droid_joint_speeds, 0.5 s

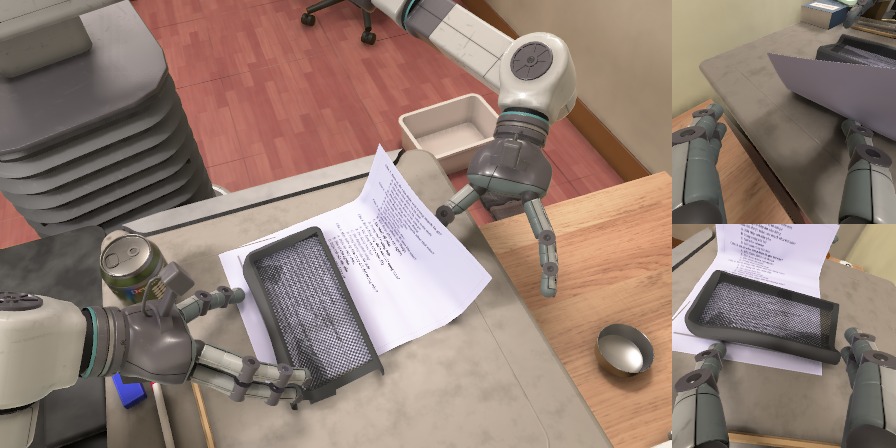R joints 73 30 -81 79 -74 41 -160, 606 79 65, 11 77 -63, 98 4 21, 126, tips 0 -74 145, 12 74 147, -12 73 147. L joints 25 44 -8 77 -81 61 -168, 659 340 53, 51 -68 -53, -83 -55 -9, 126, tips 0 75 145, 12 -74 147, -12 -74 147. Torso joints 186. Camera 876 51 571, -55 27 -79, 51 86 -7

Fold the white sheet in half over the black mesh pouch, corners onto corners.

[-0.11, -0.32, 0.26, -0.53, 0.08, 0.55, -0.36, 0.00, 0.000, 0.000, 0.000, 0.000, 0.000, 0.000, 0.000, 0.000, 0.000, 0.00, 0.01, 0.00, 0.01, 0.00, 0.00, 0.01, 0.00, 0.000, 0.000, 0.000, 0.000, 0.000, 0.000, 0.000, 0.000, 0.000, -0.002]
